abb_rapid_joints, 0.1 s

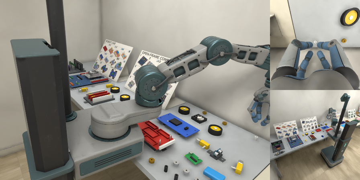R joints 3 23 54 52 -2 73 -74, 696 -235 118, 2 0 -100, 65 76 1, 27, tips 0 -23 158, 22 0 158, 0 23 158, -23 0 158. Torso joints 583. Base. Camera -218 -577 558, 51 77 -39, 84 -53 5
MoveAbsJ [3.4,22.7,53.5,52.1,-1.6,73.4,-74.1], vmax, fine, tool0;
g_MoveTo 27.0;
Set_thumb [0.0,-23.0,157.8];
Set_index [22.5,0.0,157.7];
Set_middle [0.0,23.1,157.6];
Set_ring [-23.0,0.0,157.7];
Set_torso [583.4];
Set_base [0.0,0.0,0.0];

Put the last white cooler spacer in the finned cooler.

MoveAbsJ [3.0,23.2,57.3,53.8,-3.0,66.6,-73.0], vmax, fine, tool0;
g_MoveTo 28.1;
Set_thumb [0.0,-23.4,157.8];
Set_index [23.1,0.0,157.7];
Set_middle [0.0,24.0,157.6];
Set_ring [-23.9,0.0,157.7];
